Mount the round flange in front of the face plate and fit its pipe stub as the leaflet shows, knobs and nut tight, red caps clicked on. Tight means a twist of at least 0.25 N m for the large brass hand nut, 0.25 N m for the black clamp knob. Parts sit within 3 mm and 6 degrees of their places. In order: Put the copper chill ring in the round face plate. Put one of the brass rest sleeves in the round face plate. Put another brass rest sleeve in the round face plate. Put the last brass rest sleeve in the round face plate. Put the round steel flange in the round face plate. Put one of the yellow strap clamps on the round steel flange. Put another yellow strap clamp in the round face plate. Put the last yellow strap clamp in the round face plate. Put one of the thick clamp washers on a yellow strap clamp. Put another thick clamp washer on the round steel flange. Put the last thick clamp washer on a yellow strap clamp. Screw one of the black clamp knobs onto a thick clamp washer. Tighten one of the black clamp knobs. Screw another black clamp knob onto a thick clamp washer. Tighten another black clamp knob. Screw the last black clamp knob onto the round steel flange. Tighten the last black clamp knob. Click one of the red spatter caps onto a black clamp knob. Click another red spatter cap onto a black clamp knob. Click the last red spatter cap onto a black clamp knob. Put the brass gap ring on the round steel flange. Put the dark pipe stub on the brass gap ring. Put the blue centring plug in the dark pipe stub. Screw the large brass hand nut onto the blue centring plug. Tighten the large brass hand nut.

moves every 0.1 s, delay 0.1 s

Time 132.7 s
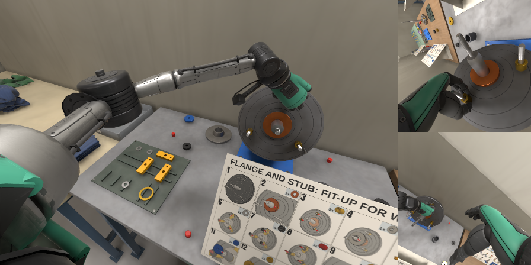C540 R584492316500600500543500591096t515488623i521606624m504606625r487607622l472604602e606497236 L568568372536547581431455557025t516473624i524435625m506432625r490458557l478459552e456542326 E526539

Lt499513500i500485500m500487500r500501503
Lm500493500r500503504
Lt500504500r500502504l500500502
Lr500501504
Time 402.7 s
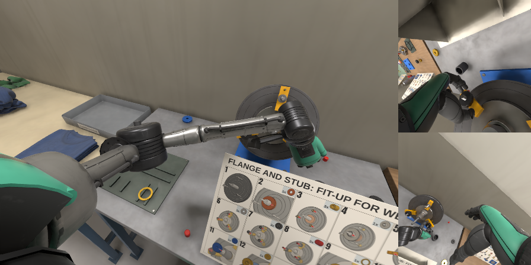C540 R584493317500600500543500591096t515488623i521606624m504606625r487607622l472604602e606497236 L575596345536550579458433561046t515484625i524423625m506423626r490460566l479461560e469566318 E526539

L500500500503505507500t500497499i500501500m500502499
L500500500506509514500t500489498i500504499m500504498r500500498l500500499
L501499500512516526500t501480495i499507498m500508496r500500497l500500497
L501499500518524538500t501475493i499512497m500512496r500500497
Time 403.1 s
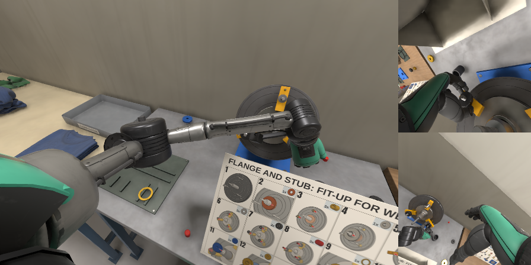C540 R584493317500600500543500590096t515488623i521606624m504606625r487607622l472604602e606497236 L575596345536549579481421558033t517478624i524430625m506428625r490460565l479461558e475561318 E526539

L501499499520528544500i499509498r500500497l501500497
L501499499520529546500t500475493i499510498m500512496r500500497
L501500499521529546500r500500497l501499498
L501500499521529546500r500500497l500500498
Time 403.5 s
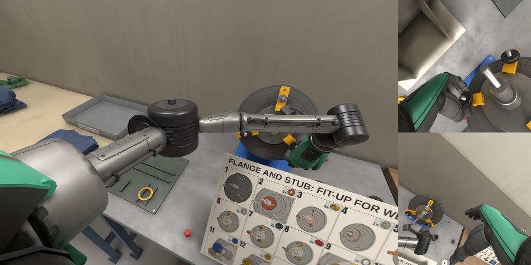C540 R584493317500600500543500590096t515488623i521606624m504606625r487607622l472604602e606497236 L575596345537549579554419525032t517477624i524431625m506429625r490460561l479460555e492549313 E526539

L501500499521528546500l500500498e534491475
L501500499519526543500r500499497l500500498e524505478
L501500499512517528500
L500500499505507512500
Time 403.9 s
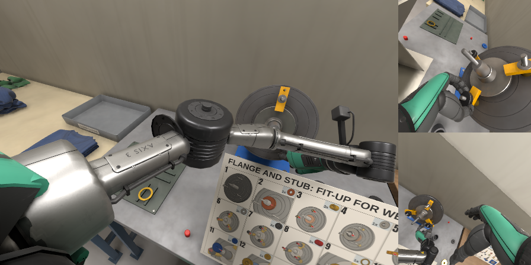C540 R584493317500600500543500590096t515488623i521606624m504606625r487607622l472604602e606498236 L576595345536550579590460484032t518477624i524431625m506429625r490459558l479460552e501548305 E526539

L500500499t498475492r499499499l500499499
hold
Lt498484496i499505499m500508498r500499499
L500501499500499499500t499495499i500502500m500503500r501500500
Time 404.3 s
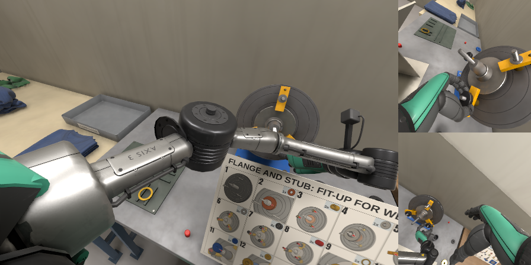C540 R584493317500600500543500591096t515488623i521606624m504606625r487607622l472604602e606497236 L576595345536550579591463482032t518477624i524431625m506429625r490458557l478459552e502548305 E526539

L500501499499498497500t500501500i500499500m500499500l500501501
L500500499497496493500t500501500i500499500
L500500500494492486500t500501500i500498500m500498500
L499500500489484473500t500501500i500498500m500498500
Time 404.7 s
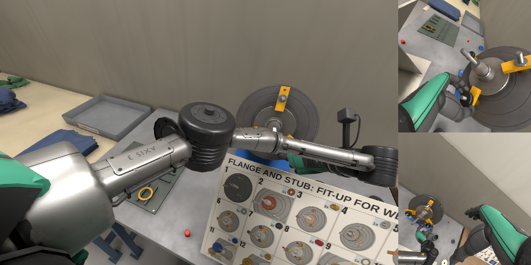C540 R584493317500600500543500591096t515488623i521606624m504606625r487607622l472604602e606497236 L576595345536550579587452490037t518479624i525428625m506427625r491459557l478460552e501549306 E526539

L499500500484477462500t500506500i499495500m500495500r500501502l501500501e477506518
L498500501481474456500t499506500i499494500m500495500r499501502l500500502e469502524
L499500500480473455500t498505500r499501505l500501505
L499500500480473454500t498502500e458517520
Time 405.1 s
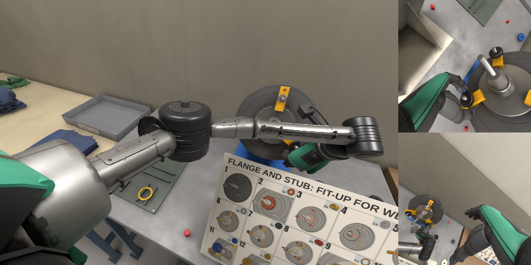C540 R584493317500600500543500591096t515488623i521606624m504606625r487607622l472604602e606497236 L575596345537548580542415532048t517485624i524422625m506422625r490460560l478461555e489552314 E526539

L499501500480473454500l501500504
L499500499481474454500t499500500r500500502
L499500499482476457500r500500502e456541500
L499500500489485472500r500500502l500500501
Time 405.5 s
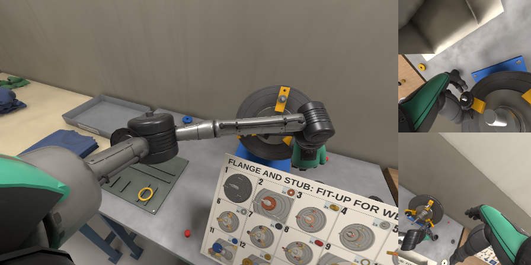C540 R584493317500600500543500590096t515488623i521606624m504606625r487607622l472604602e606498236 L575596344537546581469424558049t515486624i524422625m506421625r490460564l479461559e472565318 E526539

L499500501496494489500r500500502
hold
hold
hold
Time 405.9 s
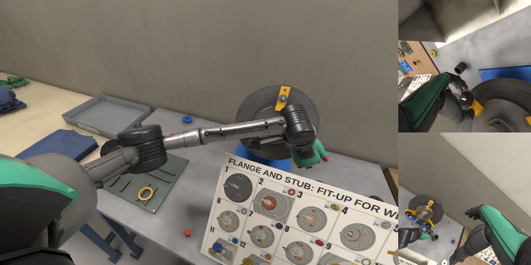C540 R584493317500600500543500591096t515488623i521606624m504606625r487607622l472604602e606497236 L575596345537546581459430558049t515485624i524422625m506421625r490460566l479461559e469568317 E526539

hold
Lt500494500i500505500m500505500
L500500499501502502500t500488500i500511500m500511500
L500500499503505507500t500498500i500502500m500502500
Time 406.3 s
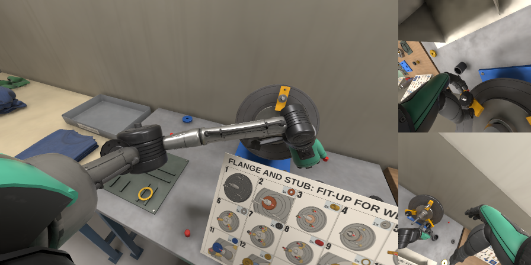C540 R584493317500600500543500591096t515488623i521606624m504606625r487607622l472604602e606497236 L575596345537546581460429558043t515482625i524425625m506425625r490460566l479461559e469568317 E526539

L500499500507508514500t500492499i500503500m500503499r500500499l500500499
L501500500512515526500t500483496i499506499m500506498r500500497l500500497
L501499500517521537500t501474492i499512497m500512496l501500497
L501499499520524543500r500500497
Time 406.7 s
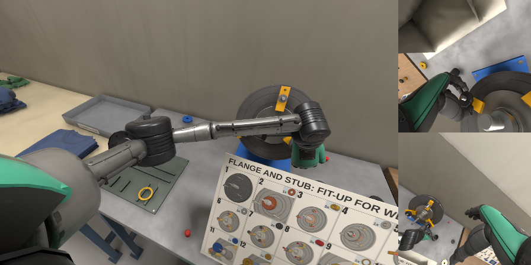C540 R584493317500600500543500591096t515488623i521606624m504606625r487607622l472604602e606497236 L575596345538545581499413549033t517477624i523430625m506429625r490460563l479461557e478559317 E526539

L501500499520525545500t500475492i499511497m500513496r500500497l501499498
L501500499520525545500t500475493l501499498
L501500499520525545500r500500497l500500498
L501500499520525545500l500500498
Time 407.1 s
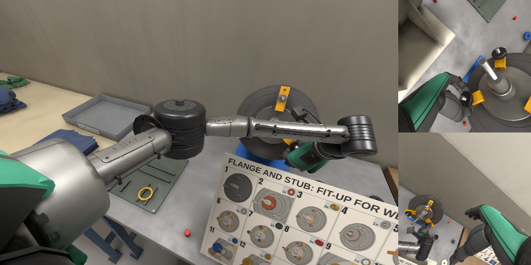C540 R584493317500600500543500590096t515488623i521606624m504606625r487607622l472604602e606497236 L575595345538545581565425511032t517477624i524431625m506429625r490460560l479460554e495549311 E526539

L501500499519523542500r500499497l500500498e525501478
L501500499512514527500
Lt499475492m500512496l500499498
L500500499501501502500
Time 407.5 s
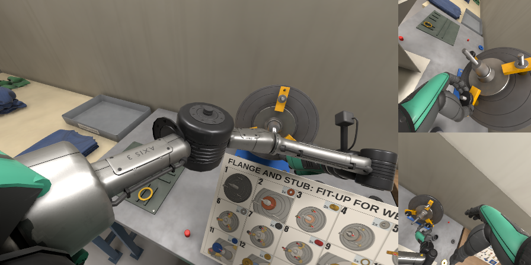C540 R584493317500600500543500590096t515488623i521606624m504606625r487607622l472604602e606498236 L576595345537546581589457484032t518476624i524431625m506429625r490459557l479460552e501549305 E526539

Lt498475492r500499499
Lt498481495i499507499m500509497
L500500499500500499500t499493499i500503500m500503499
L500500499499499498500t500501500i500499500m500499500r500501501
L500500499497496493500t500501500m500499500
